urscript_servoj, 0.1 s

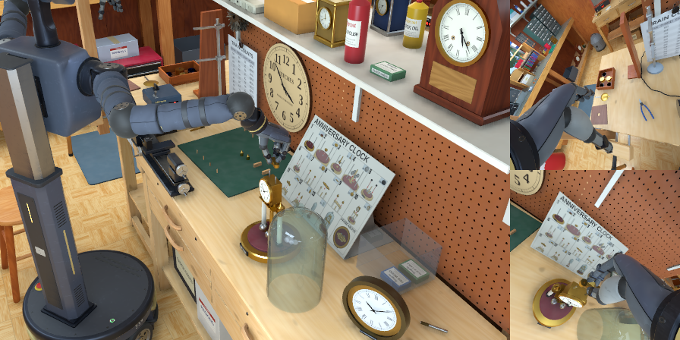R joints 85 134 -75 69 108 -69 -31, 61 -808 311, 2 0 -100, 81 -58 2, 5, tips 16 36 125, 24 55 126, 7 57 125, -10 43 56, -22 41 51. L joints 109 43 -71 102 78 -98 56, 540 176 456, 0 0 -100, -100 0 0, 96, tips 15 12 123, 21 -106 124, 4 -106 125, -13 -107 122, -28 -104 102. Torso joints 718. Base. Camera -1114 -1381 1111, 74 40 -54, 48 -88 0
servoj([1.4855, 2.3447, -1.3137, 1.2014, 1.8934, -1.1995, -0.5406]) # right
rq_move(241) # right
set_thumb([0.016, 0.036, 0.125]) # right
set_index([0.024, 0.055, 0.126]) # right
set_middle([0.007, 0.057, 0.125]) # right
set_ring([-0.010, 0.043, 0.056]) # right
set_little([-0.022, 0.041, 0.051]) # right
servoj([1.8952, 0.7470, -1.2473, 1.7780, 1.3609, -1.7146, 0.9781]) # left
rq_move(0) # left
set_thumb([0.015, 0.012, 0.123]) # left
set_index([0.021, -0.106, 0.124]) # left
set_middle([0.004, -0.106, 0.125]) # left
set_ring([-0.013, -0.107, 0.122]) # left
set_little([-0.028, -0.104, 0.102]) # left
set_torso([0.718])
set_base([0.000, 0.000, 0.0000])

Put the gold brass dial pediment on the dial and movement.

servoj([1.5200, 2.3521, -1.3601, 1.2210, 1.8802, -1.1684, -0.5451]) # right
rq_move(255) # right
set_thumb([0.019, 0.052, 0.120]) # right
set_index([0.022, 0.046, 0.122]) # right
set_middle([0.006, 0.050, 0.122]) # right
set_ring([-0.010, 0.043, 0.055]) # right
set_little([-0.021, 0.041, 0.051]) # right
servoj([1.8949, 0.7479, -1.2472, 1.7780, 1.3609, -1.7142, 0.9772]) # left
set_base([0.000, 0.000, 0.0004])
